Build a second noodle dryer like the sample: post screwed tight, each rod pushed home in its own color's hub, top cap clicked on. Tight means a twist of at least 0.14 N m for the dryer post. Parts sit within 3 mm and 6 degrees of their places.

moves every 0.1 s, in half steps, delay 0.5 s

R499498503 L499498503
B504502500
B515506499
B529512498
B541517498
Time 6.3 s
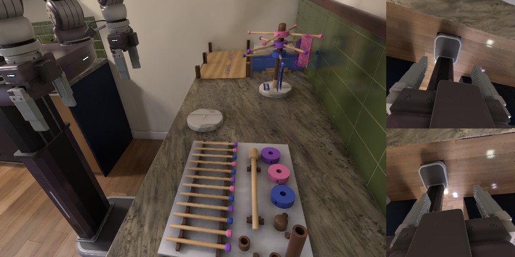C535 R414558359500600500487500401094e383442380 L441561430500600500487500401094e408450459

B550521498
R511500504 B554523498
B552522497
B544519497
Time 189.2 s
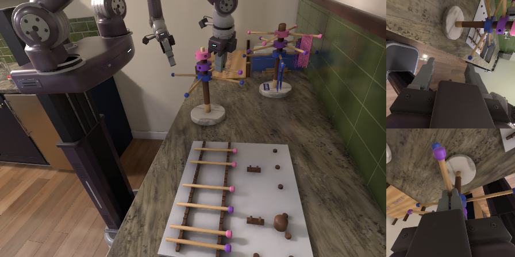C535 R517572444492596526438516423008e467475418 L467579509528565429502426433066e448472546

R497496497
R497484497
R495470493
R492460477497498499500
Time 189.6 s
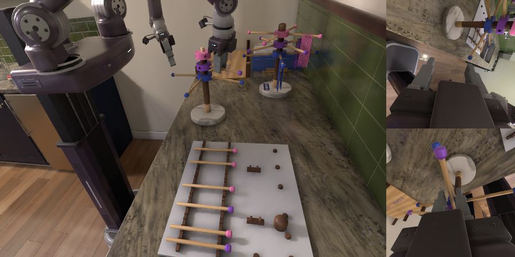C535 R517572444492596526438516423023e467475418 L467579509528565429502426433066e448472546

R486460456497494497500
R480478428496490495500
R476498404493488494500
R473518392491486495500
R472534390490486498500
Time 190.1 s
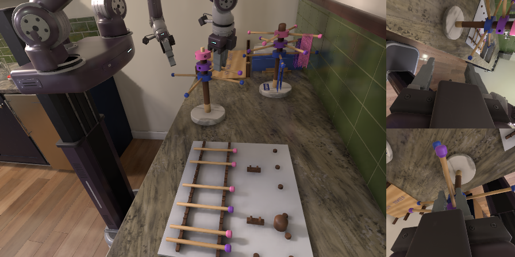C535 R517568444492596526438516423023e465471417 L468579509528565429502426433066e448472546

R471546391490486498500
R471552393490486498500
R470554395490488498500
R470556393491488499500
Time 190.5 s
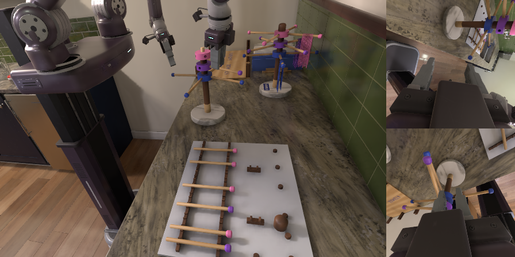C535 R513565428495597522444515418023e462465409 L467579509528565429502426433066e448472546

R470556393492488501500
R472554394490488502500
R472556394491488504500
R470554395493490503500
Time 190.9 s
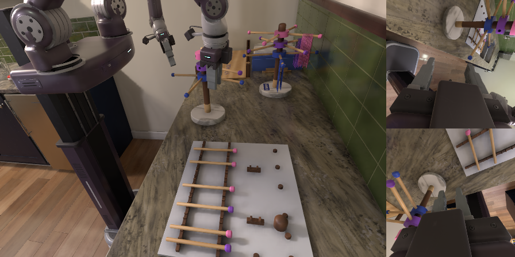C535 R507575405495599516453511412023e463468398 L468579509528565429502426433066e448472546

R470554395495490504500
R470556395495488504500
R468556396494488507500
R468556396494488507500
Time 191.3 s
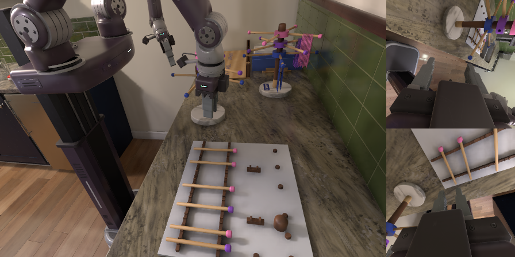C535 R502586383492599510461506408023e465476386 L467579509528565429502426433066e448472546

R471552402496486506500
R474548409498488505500
R479536431500490504500
R486522456499494503500
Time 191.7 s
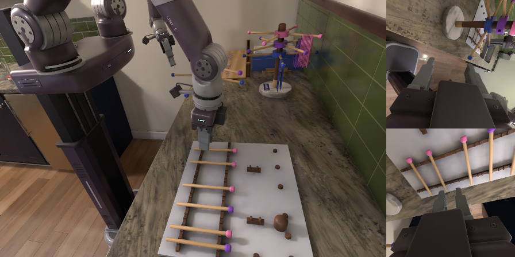C535 R496598361488599507469503405023e466487373 L467579508528565429502426433066e448472546

R491510480
hold
hold
hold
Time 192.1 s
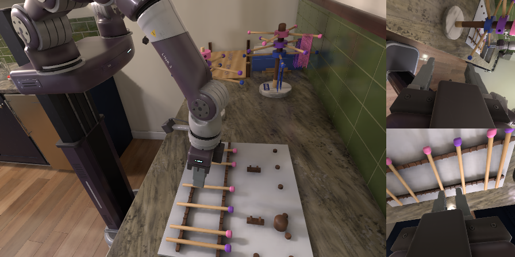C535 R490609341483598505477501403023e464499362 L467579508528565429502426433066e448472546

hold
hold
R497516499
R498534501500498500500
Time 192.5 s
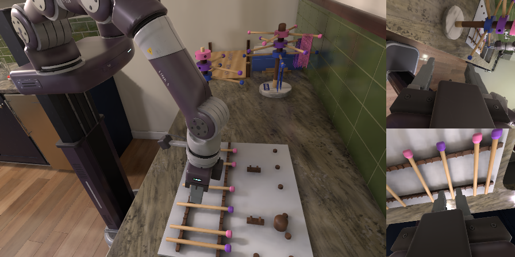C535 R489611337482598504479500402023e464501361 L467579508528565429502426433066e448472546

R498546501
R498546501
R497538499
R499522498
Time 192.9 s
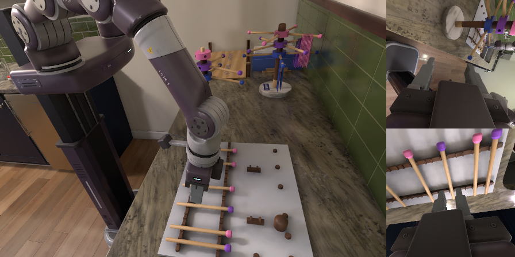C535 R489612337482598504479500402023e464502360 L467579508528565429502426433066e448472546

R498510501
R498502501
hold
R498498501500500500477
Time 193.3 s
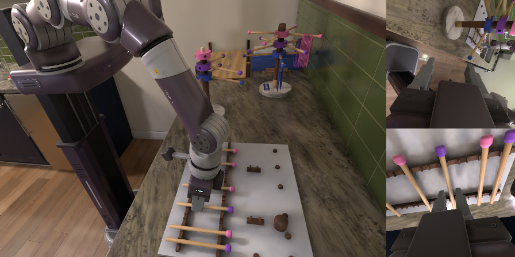C535 R489622337481598504479500402023e465511360 L468579508528565429502426433066e448472546

hold
hold
hold
hold
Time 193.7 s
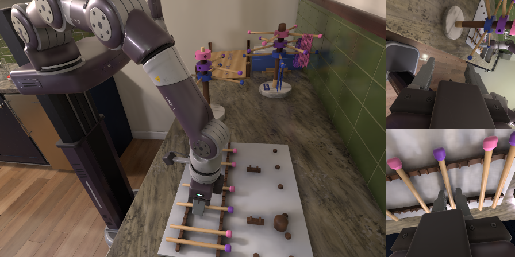C535 R489623337482598504479500402023e465512360 L467579508528565429502426433066e448472546

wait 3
R498498501
hold
hold
R498482501500502500500
R498464505499504498500
R497444523495516498500
R495432544492532497500
R494428568491550495500
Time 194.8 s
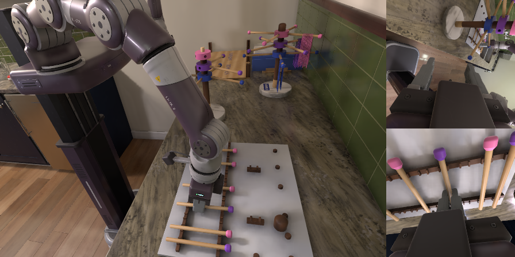C535 R489623338481598504479500402008e465512360 L467579508528565429502426433066e448472546

R492430584491562493500
R493432595492568492500
R492432597494570492500
R491432595496568491500
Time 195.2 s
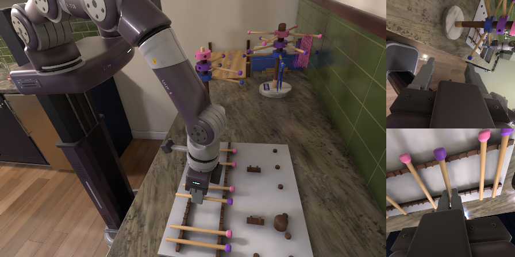C535 R489613342484599502467497406008e465499363 L467579508528565429502426433066e448472546

R491432595498568490500
R492432597501568491500e475426563 Le499500498
R492432597502564490500
R494434598507562491500
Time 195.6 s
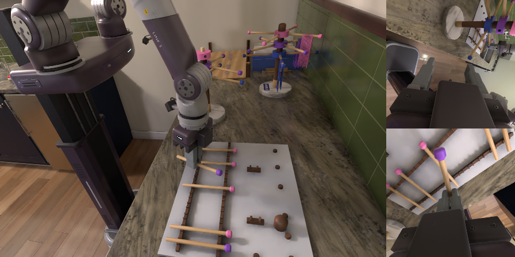C535 R488598361492600501427494432008e462481375 L467579508528565429502426433066e448472546

R493440601509562492500
R494450603510560493500
R494460607513558494500
R495472611516556497500
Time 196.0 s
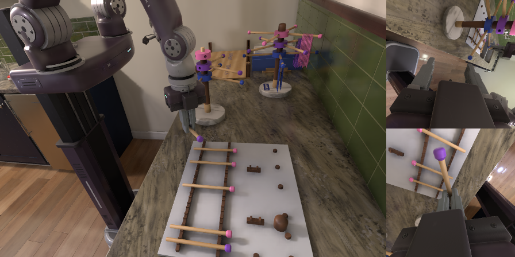C535 R487584381500600501404500474008e457465389 L467579509528565429502426433066e448472546

R496482613517554499500
R499492609517550499500
R503498603517544499500
R508500586513530501500
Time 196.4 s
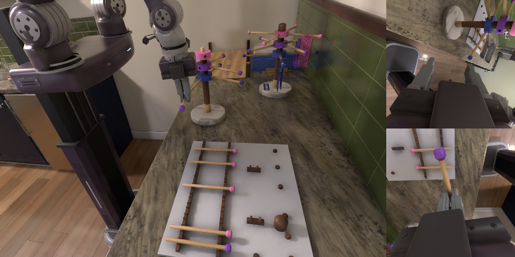C535 R486574403507600505402506518008e449455402 L467579509528565429502426433066e448472546

R512498564510520502500
R513498540507510501500
R511498521
hold
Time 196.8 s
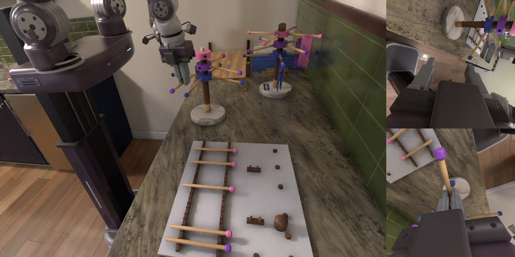C535 R486572426511599512415503552008e447454413 L467579509528565429502426433066e448472546

hold
hold
hold
hold
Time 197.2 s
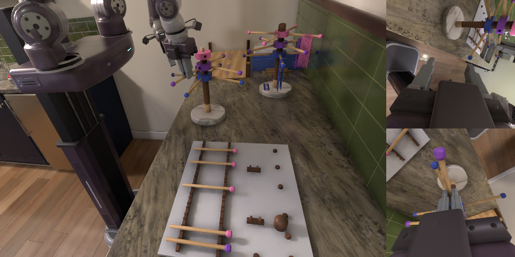C535 R489572436511598515420500560008e448455418 L468579509528565429502426433066e448472546

hold
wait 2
R500498500
R502498504
R502498506
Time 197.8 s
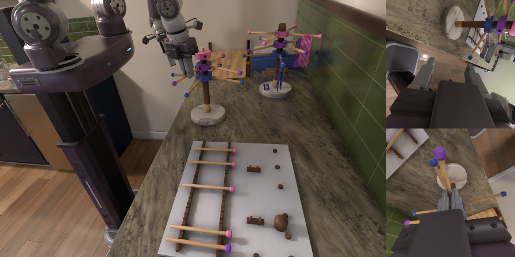C535 R489572436511598515420500560008e449455418 L467579509528565429502426433066e448472546

R505498507
R506498508
R506498508
R505498507
R503498507
R503498507
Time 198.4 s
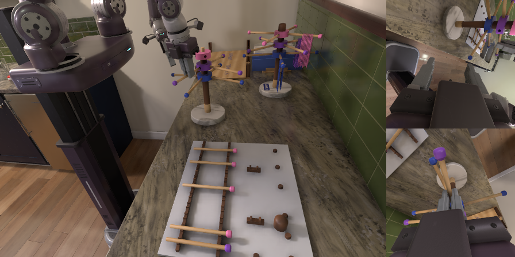C535 R490572437511598515420500560008e449456419 L467579509528565429502426433066e448472546

R505498507
R502498506
hold
hold
